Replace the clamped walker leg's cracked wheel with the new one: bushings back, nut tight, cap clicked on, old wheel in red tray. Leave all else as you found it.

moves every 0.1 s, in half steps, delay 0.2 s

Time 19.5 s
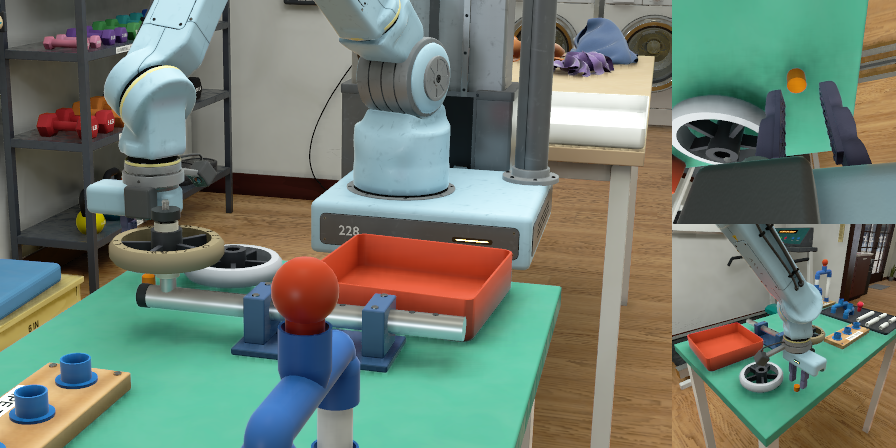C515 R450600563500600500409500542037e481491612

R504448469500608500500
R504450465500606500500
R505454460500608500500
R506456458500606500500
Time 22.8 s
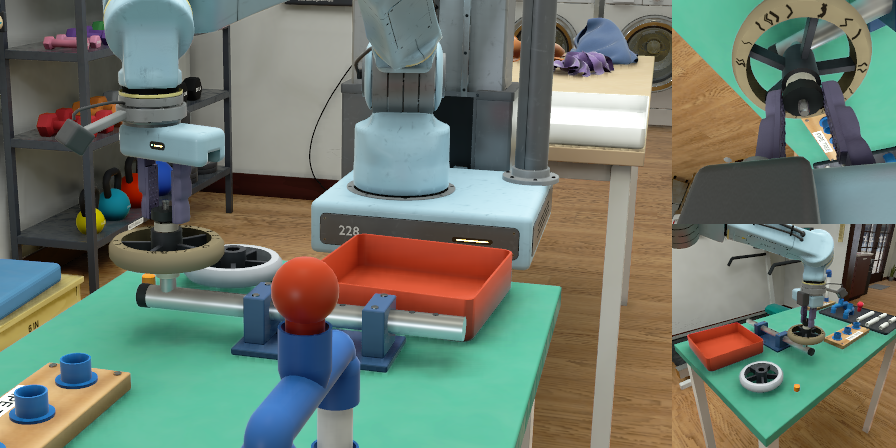C515 R456578529500600500586500449028e513511584

R499500494500450500500
R498500489500406500500
R499500487500384500500
R502500487500382500500
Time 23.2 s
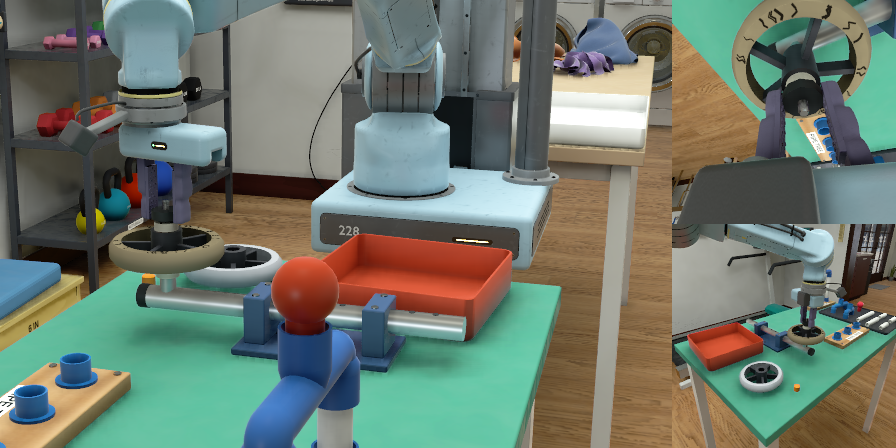C515 R456578528500600500596500472028e510510586

R504500486501382498500
R508500488501384498500
R509500489501384498500
R513500492501382498500
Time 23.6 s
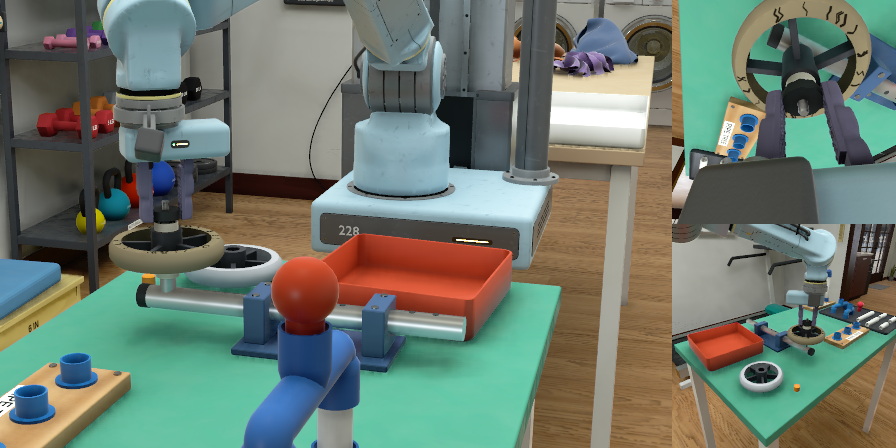C515 R457578525500600500575500566028e504507588

R513500494501384498500
R516500498501382498500
R516500501501380498500
R514500504503384499500
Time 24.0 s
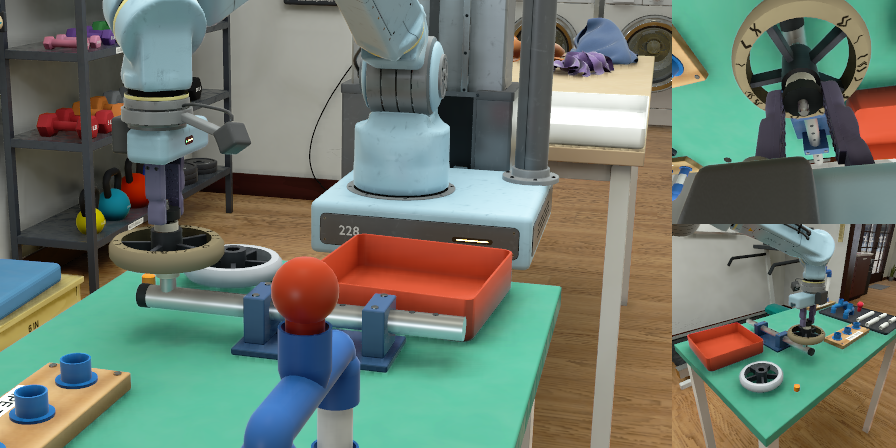C515 R459578524500600499506501600028e499504592

R513500506503382499500
R511500509503382499500
R509500511503386499500
R506500513502386501500
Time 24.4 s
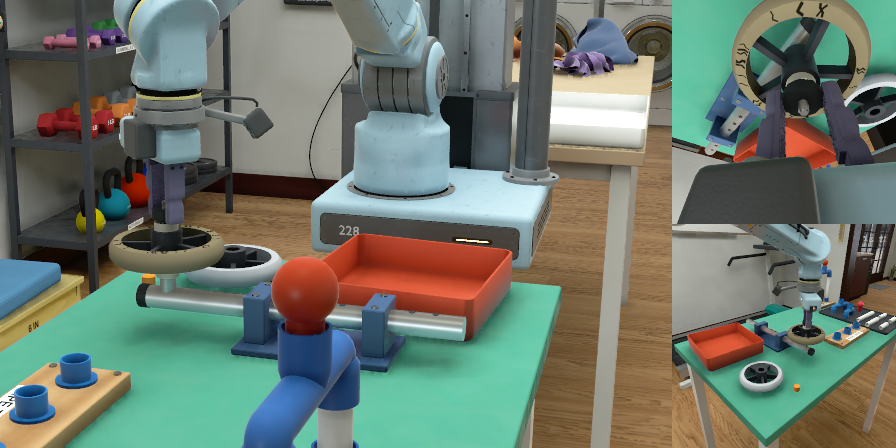C515 R462577525500600499420500560028e495501596

R503500514502388501500
R500500514502388501500
R498500513500390500500
R497500512500394500500
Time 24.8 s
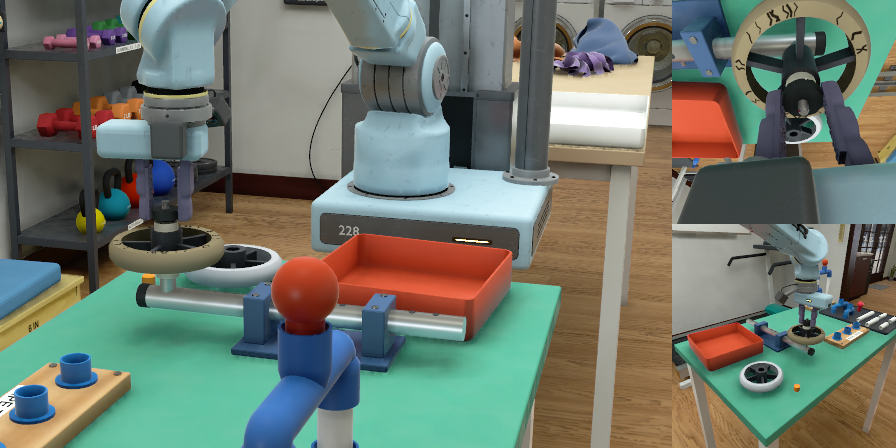C515 R463577528500600500401500488028e489498600

R493500510500394500500
R492498509500392500500
R490498508500394500500
R489498505500396500500
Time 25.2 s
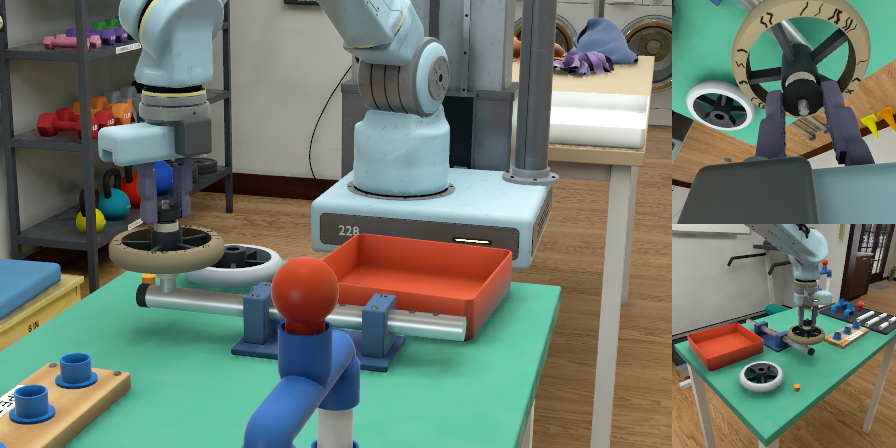C515 R461577530500600500440500420028e483498604

R489498502500396500500
R488498499500396500500
R489498498500402500500
R494498498500432500500
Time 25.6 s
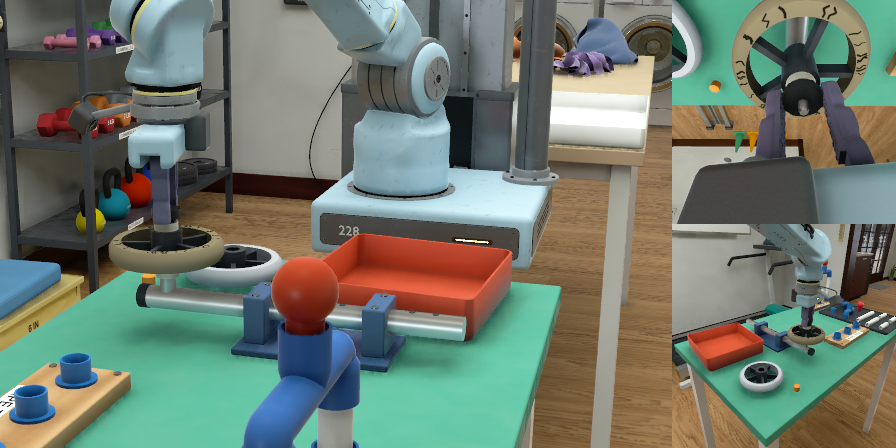C515 R458577531500600500524500403028e477500606

R497498501500472500500
hold
hold
R499500504500502500511
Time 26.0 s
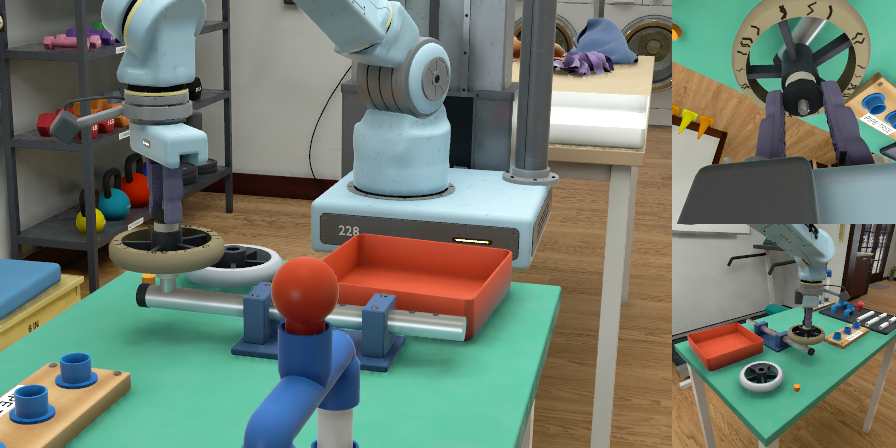C515 R457577530500600500553500415028e475501606

R499500504500508500500
R503500507500542500500
R510500507500580500500
R516500506500596500500
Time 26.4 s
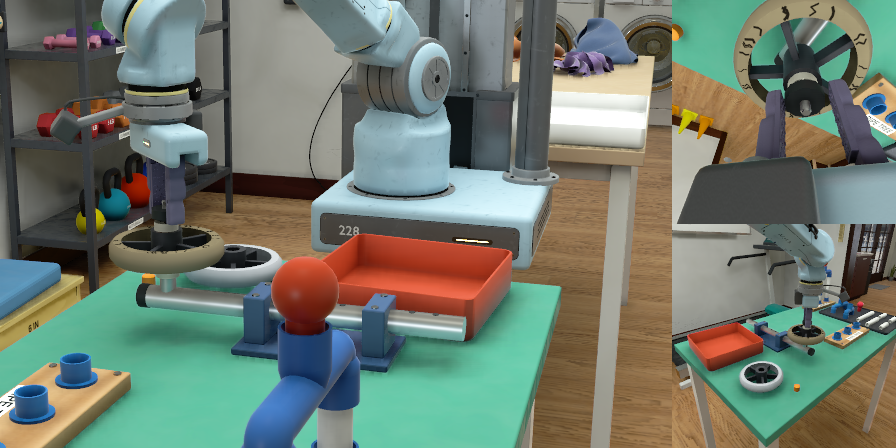C515 R457577531500600500541500409039e476500607

R516500501500600500500
R516500498500602500500
R514500493500604500500
R514500490500606500500
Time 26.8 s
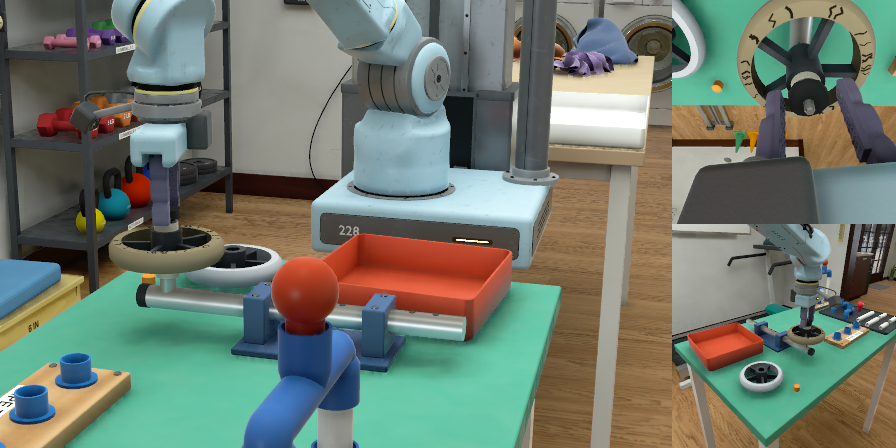C515 R461577532500600500468500405039e482497605

R512500489502606501500
R509500487502608501500
R507500483500608500500
R503500481499612502500
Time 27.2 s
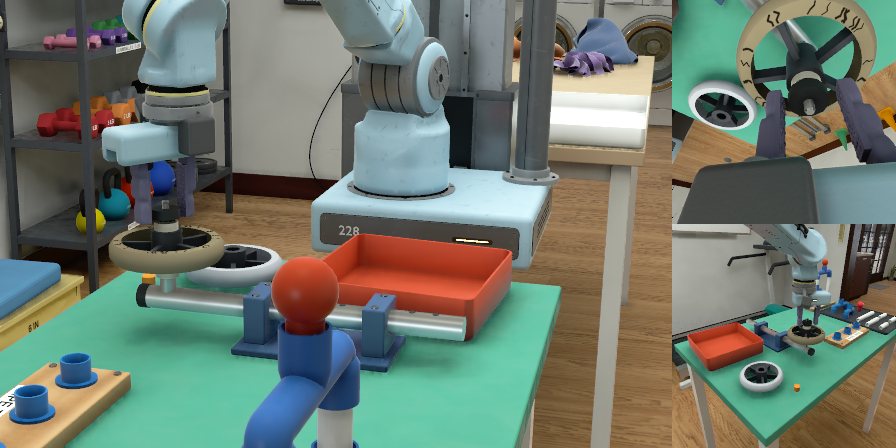C515 R463577530500600500414500449039e489498601

R499500483500612500500
R497500483500610500500
R491502484502612501500
R488500485500614500500
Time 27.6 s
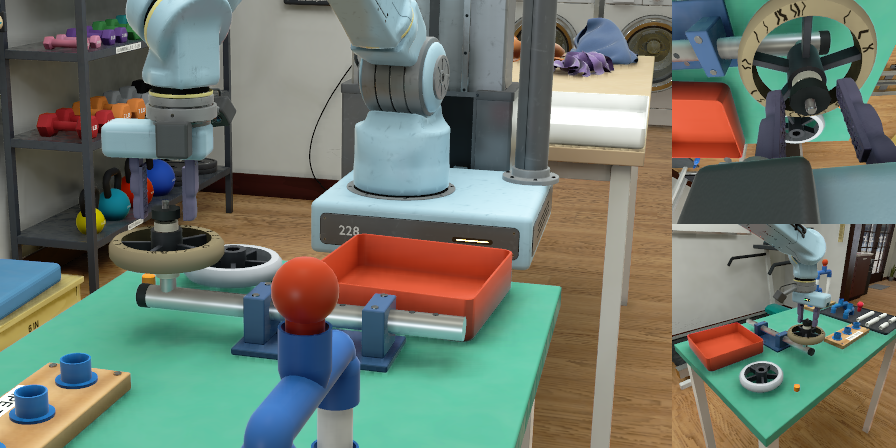C515 R464577526500600500405500531039e494500596

R486502488500616500500
R484500492500616500500
R483500496500618500500
R480500501500620500500
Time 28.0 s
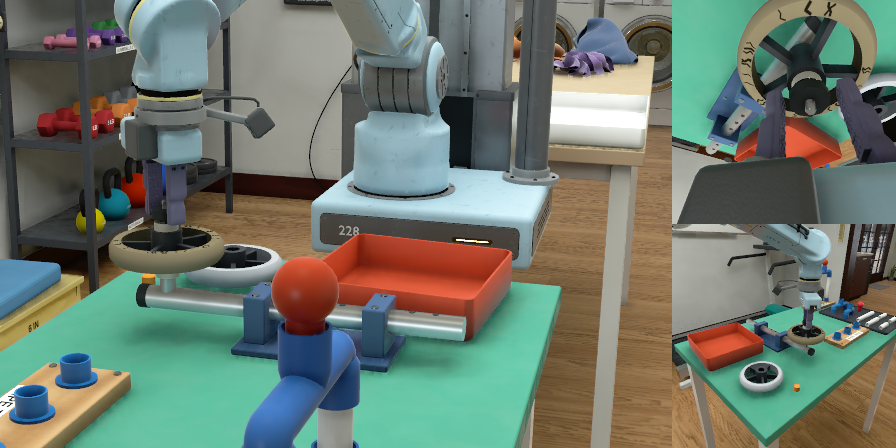C515 R461577523500600500462500592039e498505591

R482500505500618500500
R483502508500618500500
R485500512499616502500
R487500516501616503500
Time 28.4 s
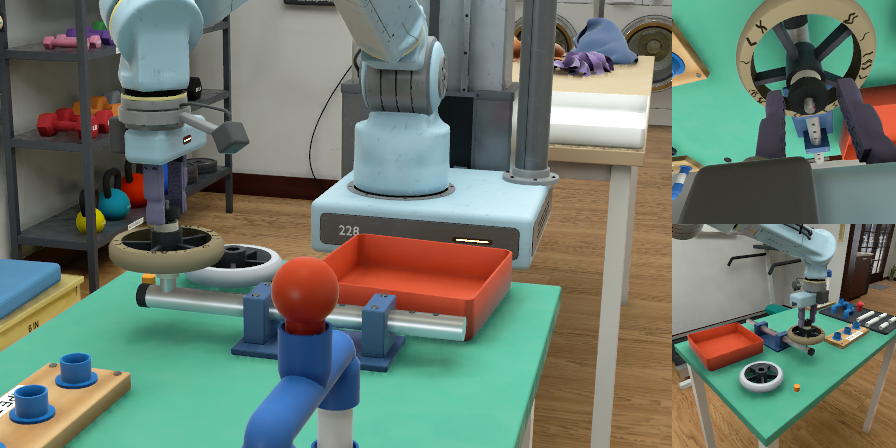C515 R457577523500600500549500587039e502508588

R492500516500618500500
R495500518500618500500
R499498519500618500500
R505500518500616500461
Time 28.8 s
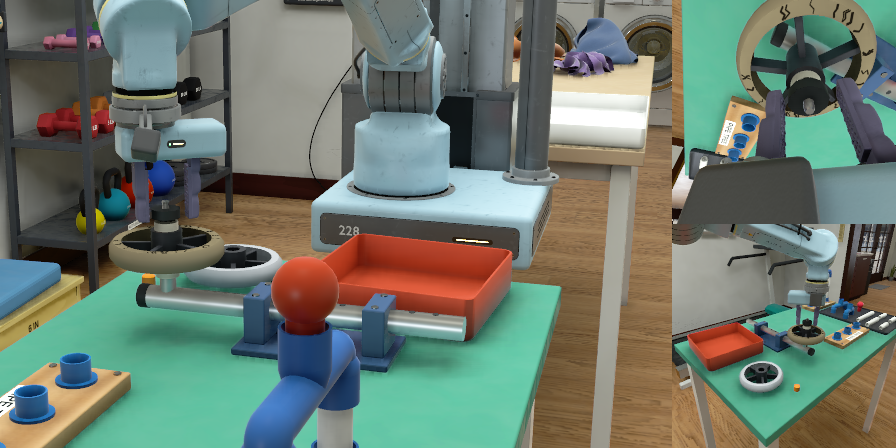C515 R455577527500600500600500506039e507509586

R507502512499582502500
R508500503
R504500493500472500500
R498500489501416498500
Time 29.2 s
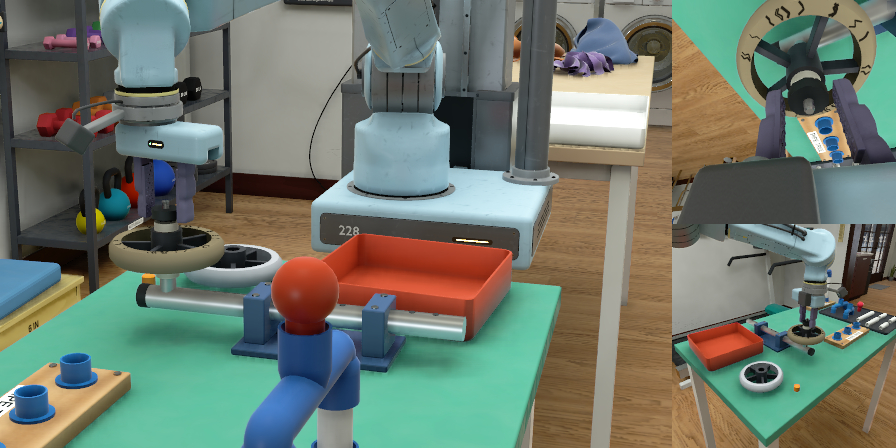C515 R456578529500600500586500450029e513510585

R498500484500388500500
R500500486500382500500
R503500485501380498500
R507500486501382498500
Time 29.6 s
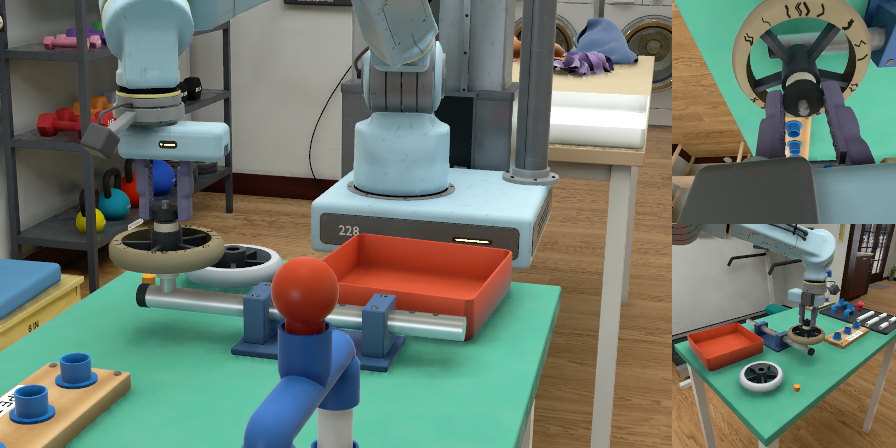C515 R456577527500600500598500521028e507508587

R511500488500384500500
R511500491501382498500
R514500493501382498500
R515500496500384500500
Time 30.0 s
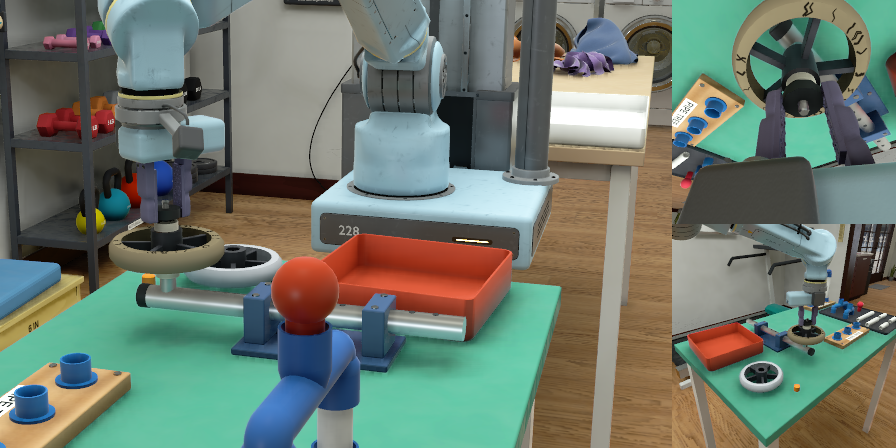C515 R457577524500600500554500584028e501506590

R514500500501382498500
R515500503503384499500
R513500506502382501500
R512500508503382499500
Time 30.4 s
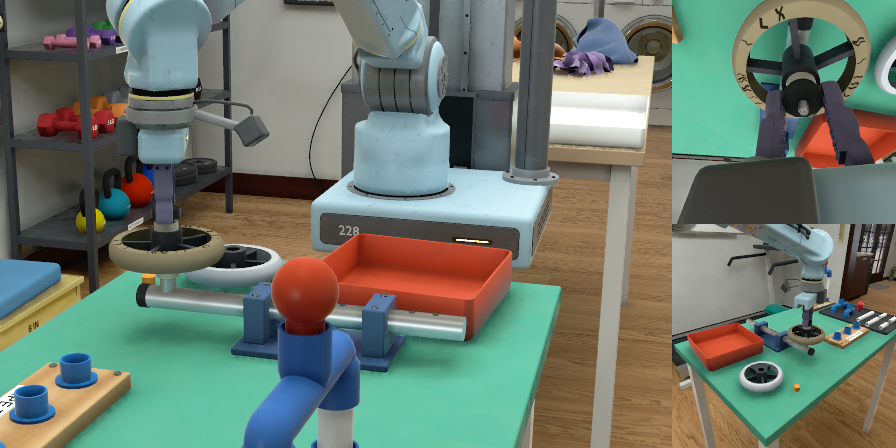C515 R460577524500600500469500595028e497503593

R509500511503384499500
R507500512500388500500
R504500512500386500500
R501500513500388500500
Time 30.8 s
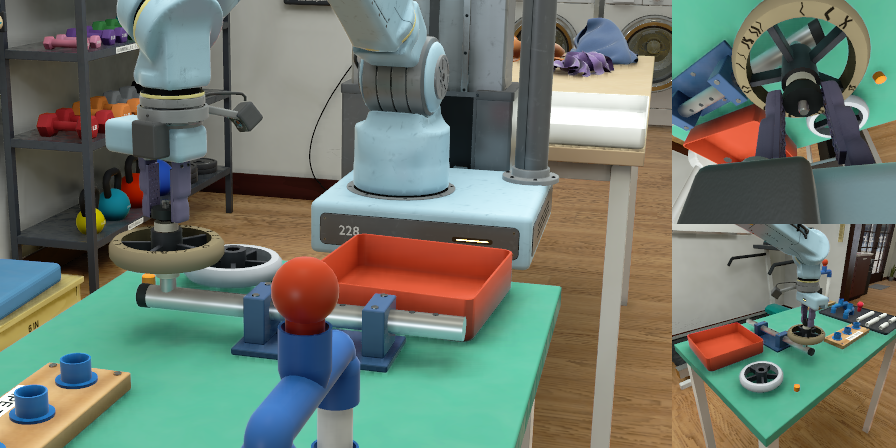C515 R463577526500600500404500527028e492500598

R498500513500390500500
R495500511500390500500
R493500510500392500500
R492498509500394500500
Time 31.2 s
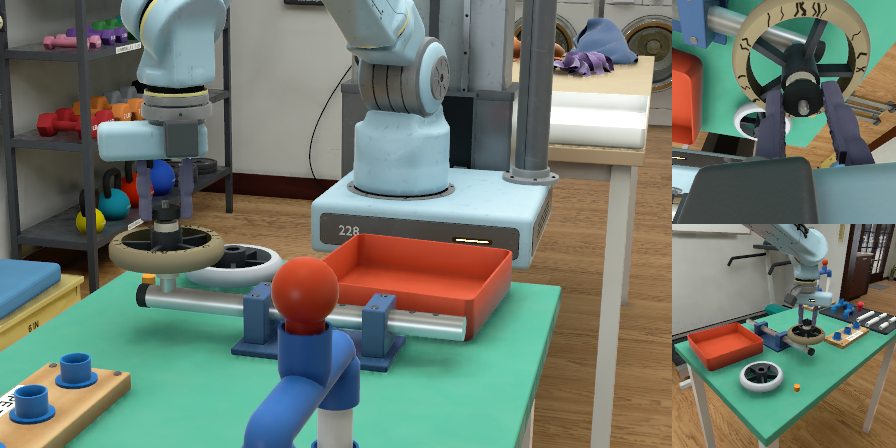C515 R462577529500600500416500446028e486498602

R490498508500396500500
R488498504500394500500
R489496502500398500500
R488494499500398500500
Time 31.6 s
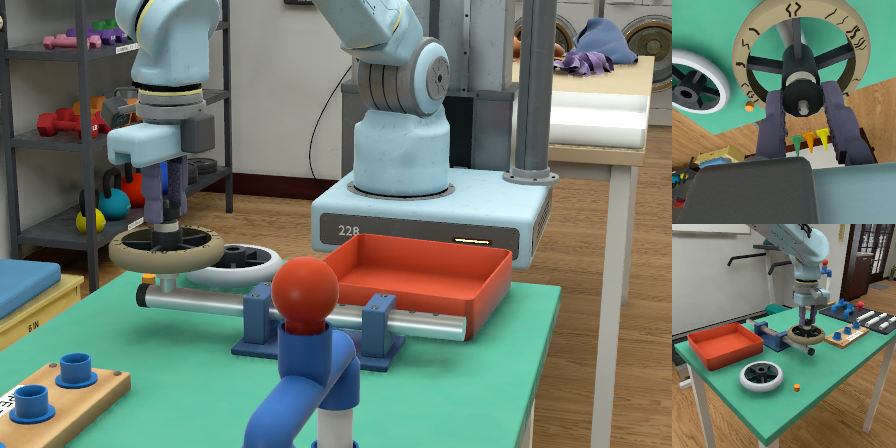C515 R460577531500600500470500404028e480499605

R488492497500398500500
R491492496500420500500
R495492497500460500500
hold
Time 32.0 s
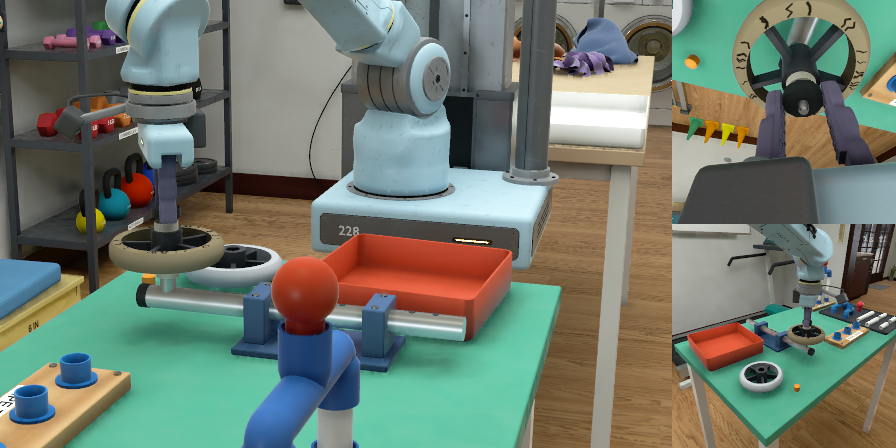C515 R458577531500600500544500410028e475501606

R500492500
hold
R499494502500502500511
R498498503
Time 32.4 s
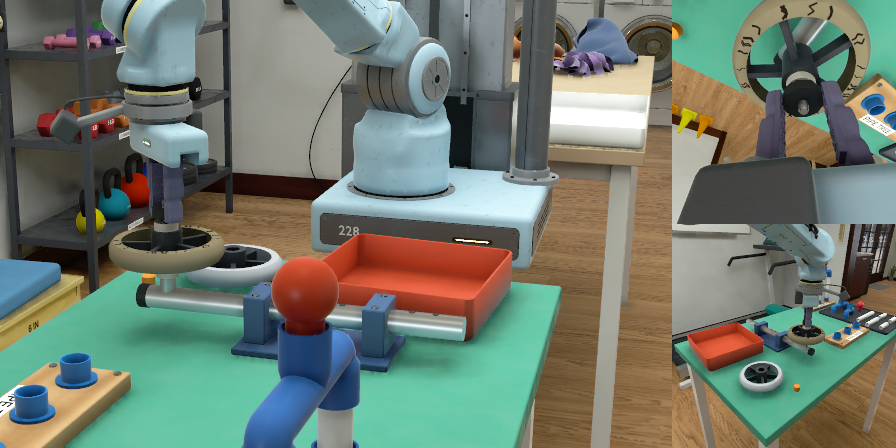C515 R457577530500600500553500415028e475501606

R501500506500522500500
R507506507500562500500
R514502507500590500500
R517500504500600500500
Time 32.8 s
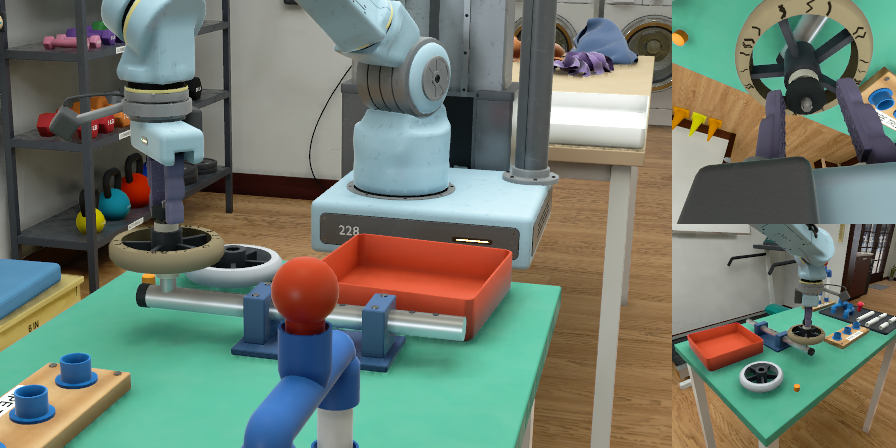C515 R458577531500600500533500406039e476500607

R516500498500600500500
R515502496500602500500
R514502493500604500500
R514500490500606500500
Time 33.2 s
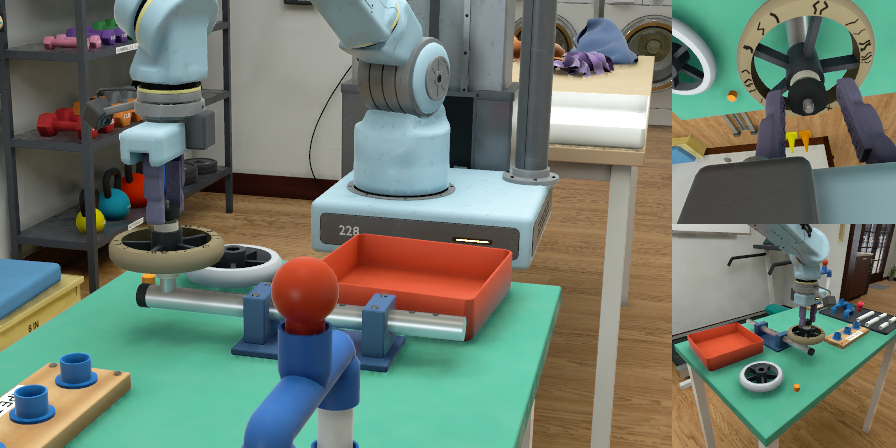C515 R461577531500600500449500414039e483497605

R511498488500606500500
R510500485502608501500
R507500483502612501500
R501500481499610502500
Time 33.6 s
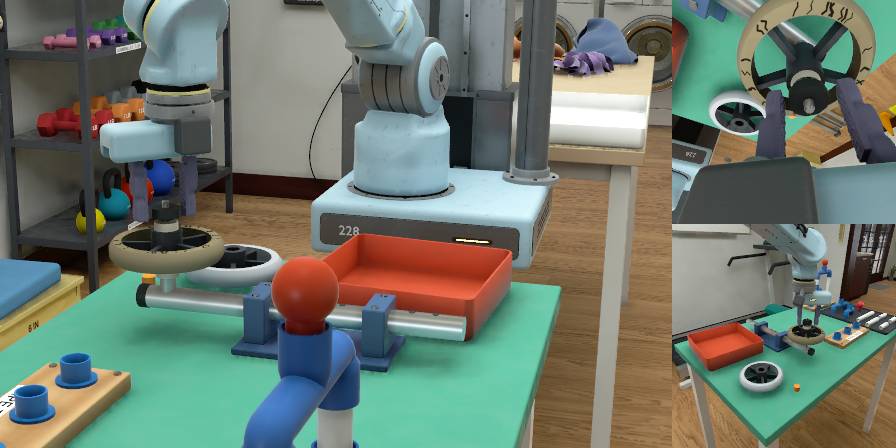C515 R464577529500600500405500468039e489498601

R495500482499612502500
R494502484500614500500
R491502484500616500500
R487500487500616500500
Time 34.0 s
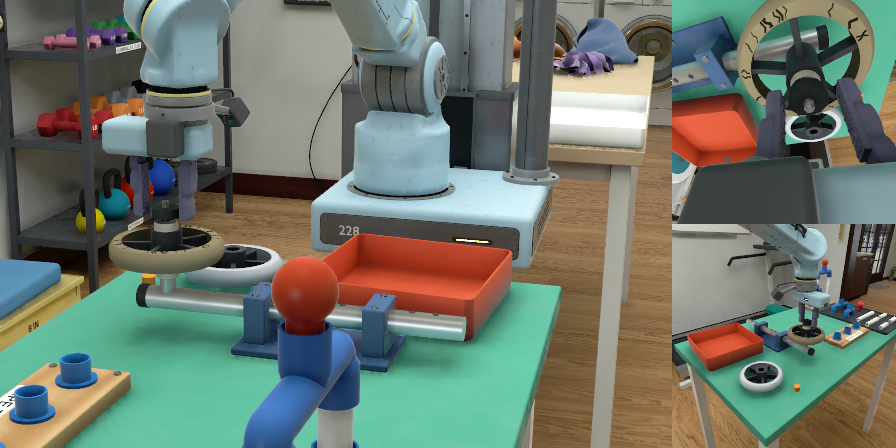C515 R463577525500600500420500559039e495501596

R485500490500616500500
R483500493500618500500
R482500498500616500500
R482500502500616500500
